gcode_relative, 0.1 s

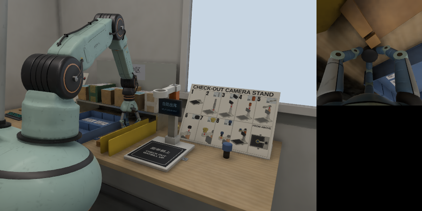R 527 172 19, 0 0 -100, -39 92 0, 37, tips 0 -25 146, 23 13 146, -23 13 146. Base. Camera -420 -565 420, 84 49 -23, 51 -86 3

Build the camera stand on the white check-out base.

G91 G1 X-0.1 Y0.0 Z10.5 A0.0 B0.0 C0.0 S21.6
